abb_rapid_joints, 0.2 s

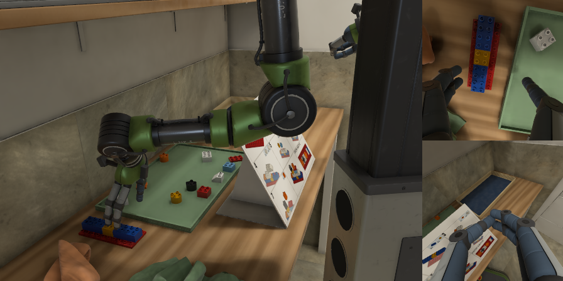R joints -2 -16 138 55 -80 67, 480 -86 371, 79 26 -56, 27 -96 -6, 0, tips 0 -4 145, 12 4 146, -12 5 146. L joints 84 -14 101 39 -89 67, 187 527 65, 5 21 -98, 92 -38 -4, 106, tips 0 62 146, 12 -61 147, -12 -61 147. Torso joints 832. Base. Camera -579 347 544, 93 -4 -38, -6 -100 -4
T_ROB_R: MoveAbsJ [-1.8,-16.1,138.0,54.7,-79.8,67.5], vmax, fine, tool0;
T_ROB_R: g_MoveTo 0.0;
T_ROB_R: Set_thumb [0.0,-4.0,144.6];
T_ROB_R: Set_index [11.5,4.4,146.2];
T_ROB_R: Set_middle [-11.5,5.1,146.0];
T_ROB_L: MoveAbsJ [83.8,-13.8,101.0,39.3,-88.8,67.3], vmax, fine, tool0;
T_ROB_L: g_MoveTo 105.7;
T_ROB_L: Set_thumb [0.0,62.0,146.0];
T_ROB_L: Set_index [11.5,-61.0,147.1];
T_ROB_L: Set_middle [-11.5,-60.5,146.9];
Set_torso [831.9];
Set_base [0.0,0.0,0.0];

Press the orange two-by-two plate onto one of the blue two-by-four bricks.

T_ROB_R: Set_thumb [0.0,-2.8,144.2];
T_ROB_R: Set_index [11.5,4.0,146.1];
T_ROB_R: Set_middle [-11.5,3.7,145.8];
T_ROB_L: MoveAbsJ [72.8,-16.6,101.5,46.9,-69.9,75.1], vmax, fine, tool0;
T_ROB_L: g_MoveTo 86.7;
T_ROB_L: Set_thumb [0.0,52.0,146.0];
T_ROB_L: Set_index [11.5,-50.0,147.1];
T_ROB_L: Set_middle [-11.5,-49.5,146.9];
Set_base [-0.1,0.0,0.0];
